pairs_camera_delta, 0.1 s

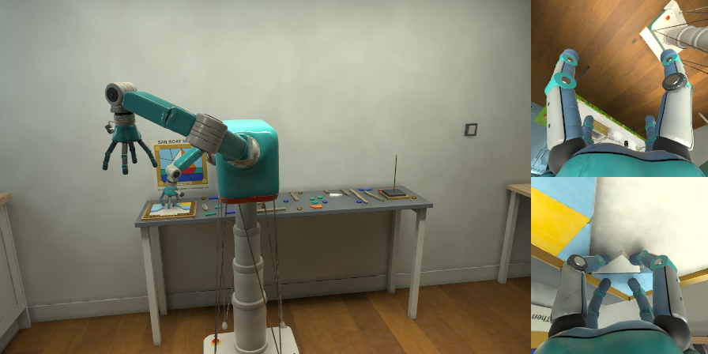R -566 161 2184, -22 89 40, -95 -11 -29, 41, tips 0 -27 123, 27 0 123, 0 27 123, -28 0 123. L -414 -36 1143, 2 97 26, -15 -25 96, 126, tips 0 73 123, 73 0 123, 0 -73 123, -73 0 123. Base. Camera 738, -2 -97 -26

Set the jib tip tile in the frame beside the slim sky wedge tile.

R: position x=+0 y=+0 z=+1 rotation rx=-0.2 ry=+0.3 rz=+0.4 grip=+1 index index_x=-1 index_y=+0 index_z=+0 middle middle_x=+0 middle_y=+0 middle_z=+0 ring ring_x=+1 ring_y=+0 ring_z=+0 | L: position x=+0 y=+0 z=+0 | base forward=+0 left=+0 turn_left=+0.0
